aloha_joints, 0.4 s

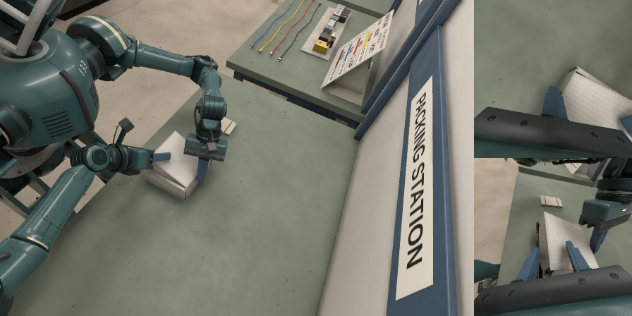R joints 85 42 -91 141 -134 45 19, 334 37 90, 33 77 -55, 91 -10 40, 50. L joints 72 33 -65 104 -97 84 -10, 464 47 53, 10 -41 -91, -97 -24 0, 0. Torso joints 253. Base. Camera 630 -414 747, -11 64 -76, 92 35 16
[1.255, 0.583, -1.128, 1.820, -1.693, 1.459, -0.176, 0.00, 1.483, 0.736, -1.590, 2.458, -2.344, 0.783, 0.338, 0.45, 0.253, 0.000, 0.000, 0.000]

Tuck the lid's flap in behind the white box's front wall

[1.254, 0.583, -1.129, 1.820, -1.694, 1.458, -0.177, 0.00, 1.478, 0.728, -1.589, 2.462, -2.390, 0.812, 0.342, 0.45, 0.254, 0.000, 0.000, 0.000]
